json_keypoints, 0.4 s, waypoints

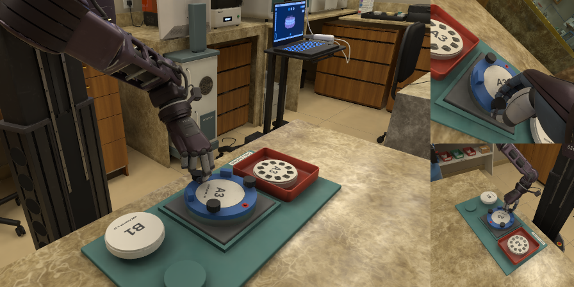R 442 -152 64, -1 1 -100, 88 -47 -2, 17, tips 13 24 104, 20 53 105, 5 53 105, -8 36 47, -18 35 42. Base. Camera 699 -678 427, -34 82 -45, 92 39 0
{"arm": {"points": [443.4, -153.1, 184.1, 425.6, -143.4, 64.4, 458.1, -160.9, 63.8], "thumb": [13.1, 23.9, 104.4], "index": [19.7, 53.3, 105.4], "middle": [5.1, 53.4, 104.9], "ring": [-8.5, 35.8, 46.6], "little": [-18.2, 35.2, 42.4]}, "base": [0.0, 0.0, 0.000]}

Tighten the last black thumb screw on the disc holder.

{"arm": {"points": [445.8, -152.8, 183.7, 437.8, -144.2, 63.8, 452.1, -160.6, 63.6], "thumb": [17.2, 47.8, 95.5], "index": [17.7, 41.3, 100.4], "middle": [5.1, 45.4, 101.9], "ring": [-8.9, 35.3, 47.1], "little": [-17.9, 35.2, 42.3]}}
